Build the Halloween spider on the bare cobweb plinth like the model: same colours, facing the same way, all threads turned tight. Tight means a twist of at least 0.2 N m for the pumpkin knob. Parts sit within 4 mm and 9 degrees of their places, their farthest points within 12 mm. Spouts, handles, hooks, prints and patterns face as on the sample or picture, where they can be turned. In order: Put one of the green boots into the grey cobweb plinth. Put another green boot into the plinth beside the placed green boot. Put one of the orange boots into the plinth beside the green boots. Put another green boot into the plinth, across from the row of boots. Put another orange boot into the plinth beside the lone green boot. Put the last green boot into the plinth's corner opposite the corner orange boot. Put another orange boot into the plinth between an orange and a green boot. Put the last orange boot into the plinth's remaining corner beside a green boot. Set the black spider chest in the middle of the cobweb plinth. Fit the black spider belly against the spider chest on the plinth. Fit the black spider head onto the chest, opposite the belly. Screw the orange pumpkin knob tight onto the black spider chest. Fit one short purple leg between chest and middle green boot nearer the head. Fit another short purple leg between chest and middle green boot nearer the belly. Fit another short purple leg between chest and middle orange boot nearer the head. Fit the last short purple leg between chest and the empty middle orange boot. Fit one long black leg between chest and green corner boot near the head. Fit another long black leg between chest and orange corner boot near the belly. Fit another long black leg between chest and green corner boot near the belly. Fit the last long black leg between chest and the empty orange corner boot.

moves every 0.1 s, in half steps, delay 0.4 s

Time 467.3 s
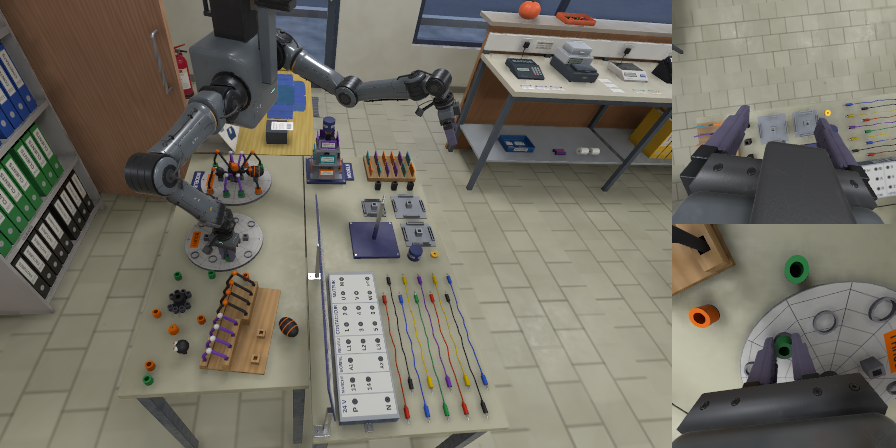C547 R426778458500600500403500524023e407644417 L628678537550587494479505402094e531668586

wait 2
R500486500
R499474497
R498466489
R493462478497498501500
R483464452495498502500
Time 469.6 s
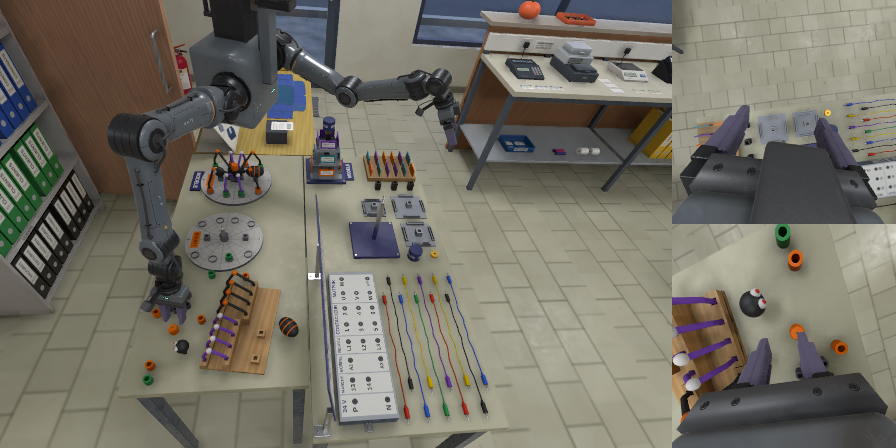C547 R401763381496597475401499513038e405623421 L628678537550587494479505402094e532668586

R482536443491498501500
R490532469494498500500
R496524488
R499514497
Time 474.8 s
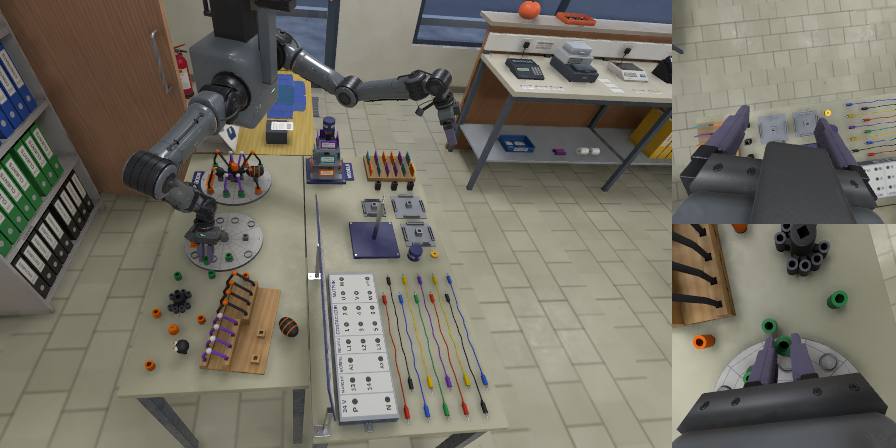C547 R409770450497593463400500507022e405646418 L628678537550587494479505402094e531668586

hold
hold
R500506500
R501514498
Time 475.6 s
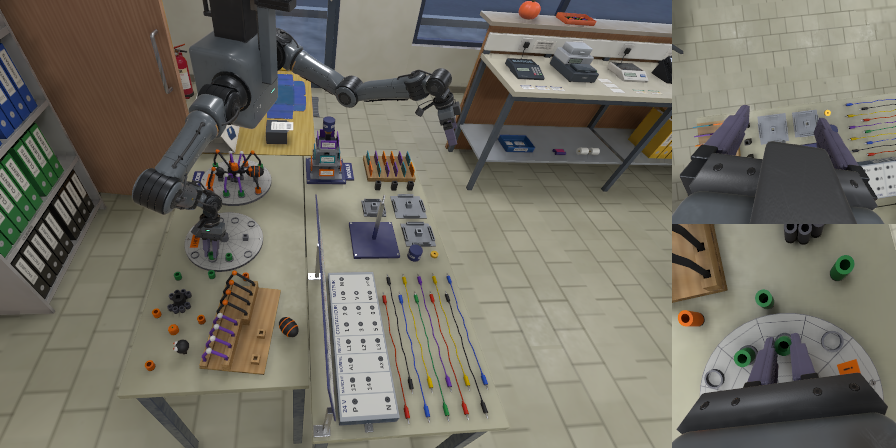C547 R410775457497593463400500507022e405661420 L628678537550587494479505402094e531668586

hold
R500502500500500500517
hold
R500500500
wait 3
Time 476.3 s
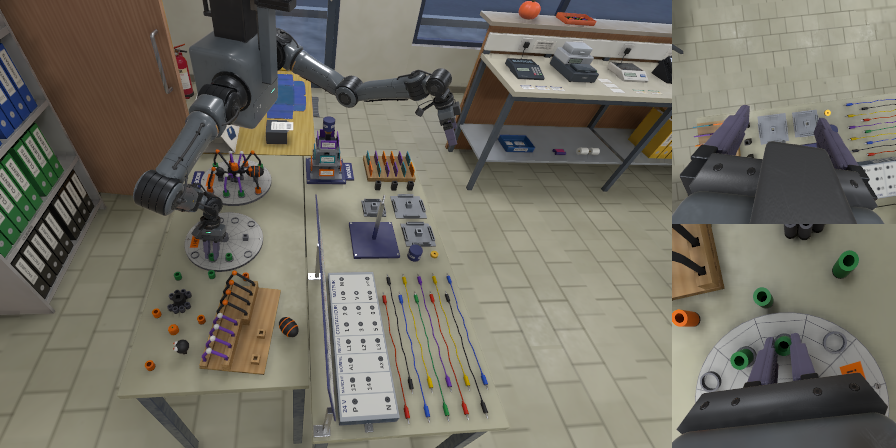C547 R410777457497593463400500507022e405662420 L628678537550587494479505402094e531668586

hold
hold
R501490504
R502480507
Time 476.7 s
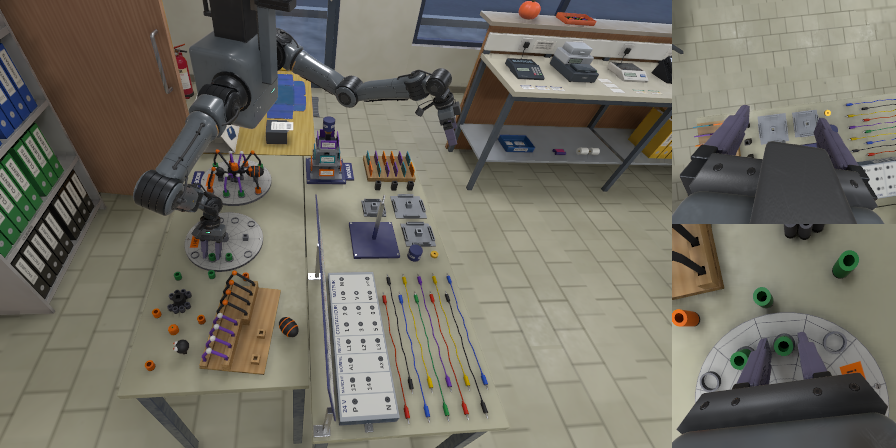C547 R410777457497593463400500507039e405662420 L628678537550587494479505402094e531668586

R499472504
R496468492
R493472466502502501500
R490476439503504499500
R481480415504504499500
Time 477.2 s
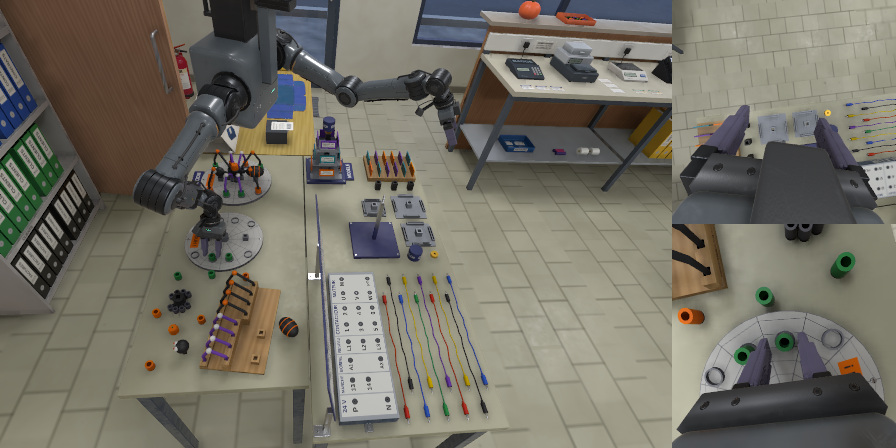C547 R411774458497593463400500507039e405662420 L628678537550587494479505402094e531668586

R476486400506504500500
R473490391506506500500e494410511
R473492389506506500500e491430514
R475494390506506500500
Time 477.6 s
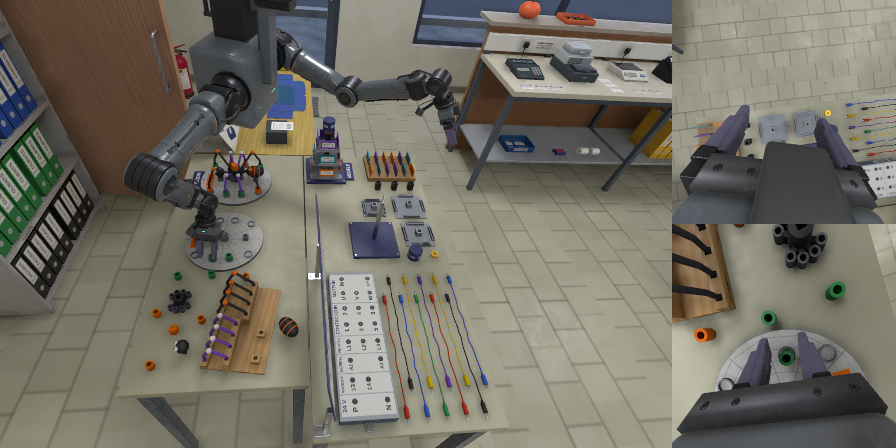C547 R409768449497593464400500509039e405648418 L628678537550587494479505402094e531668586

R475496390504506499500
R475500390504506499500
R475502390506506500500
R478502388506504500500
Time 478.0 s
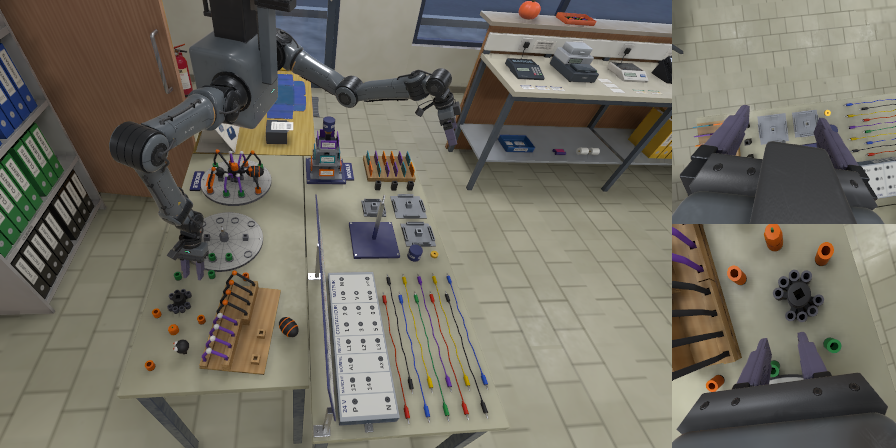C547 R403766424496595469401500513039e404627420 L628678537550587494479505402094e531668586

R478504388504504499500
R477508390504506499500
R474508391504506499500
R477510397504504499500
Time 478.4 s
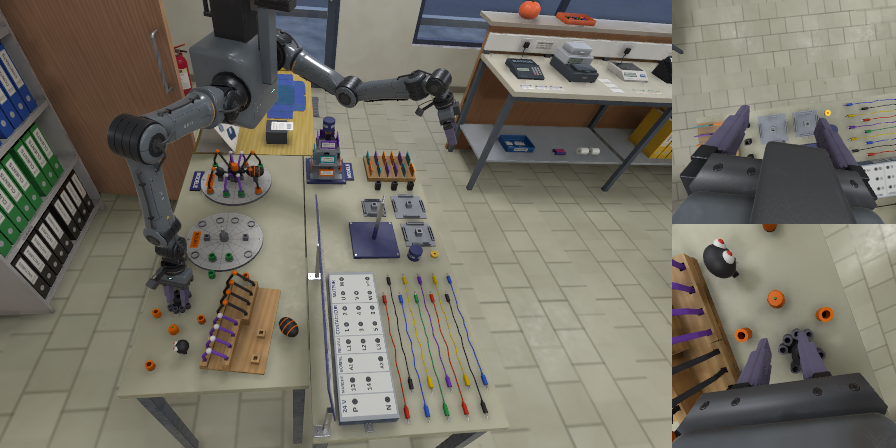C547 R397766399495596473402500518039e404623421 L628678537550587494479505402094e532668586

R479514404504504499500
R484516420503504499500
R485518440501504498500
R490518463500502500500
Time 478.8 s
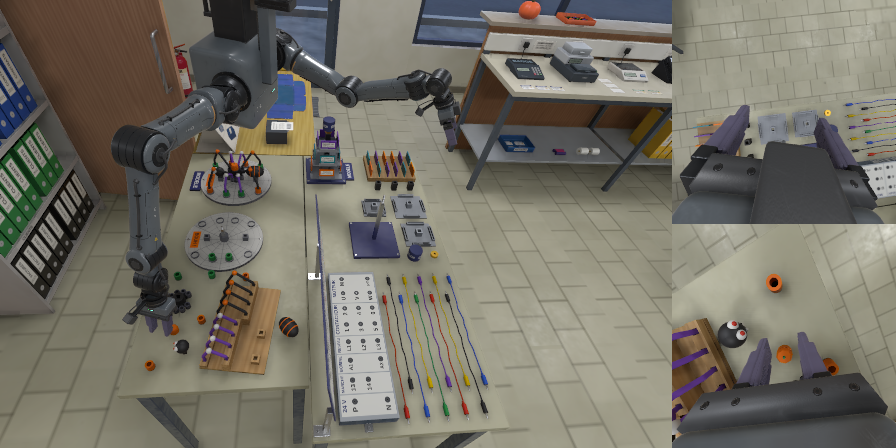C547 R392768375494597477402499521039e405629419 L628678537550587494479505402094e532668586

R496516482
R501508492500500500500
R501502498
hold
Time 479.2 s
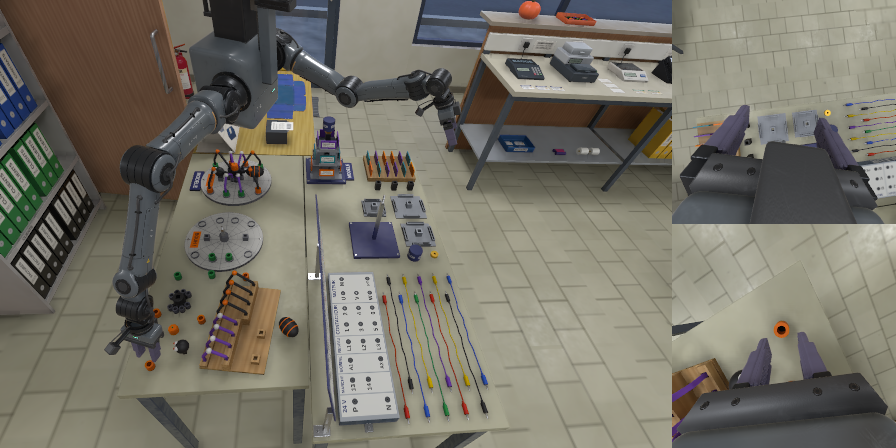C547 R388772359495598480403500524039e405641418 L628678537550587494479505402094e532668586

hold
R501506498
R501514496
R499526496
R500530494
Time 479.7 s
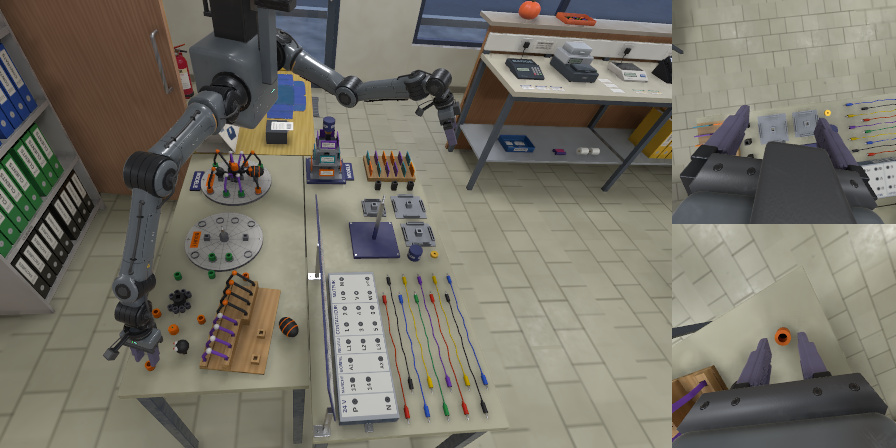C547 R388773357495598480403500524039e406645418 L628678537550587494479505402094e532668586

R499526496
R499518496
hold
R500502500
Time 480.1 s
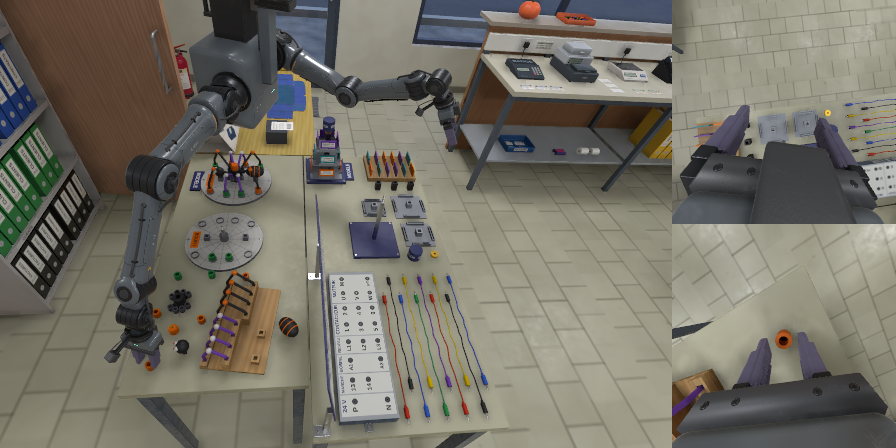C547 R388776356495598480403500524039e406649418 L628678537550587494479505402094e532668586

hold
hold
R500500500500500500461
hold
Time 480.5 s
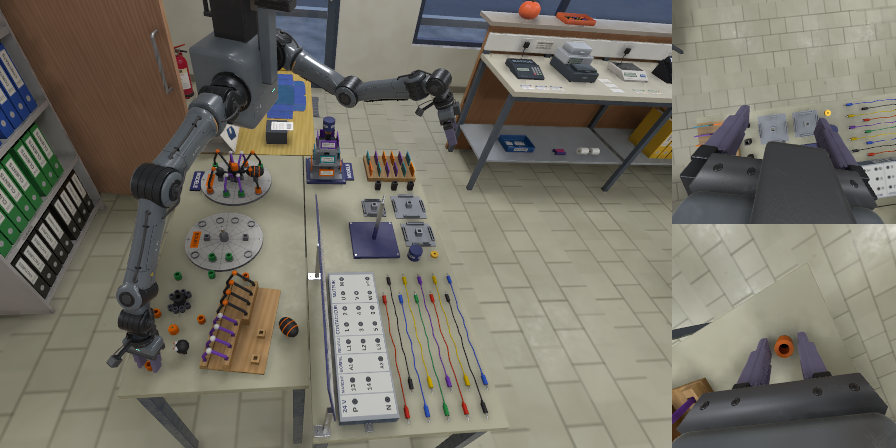C547 R388780355495598480403500524039e407654418 L628678537550587494479505402094e532668586

hold
hold
hold
hold
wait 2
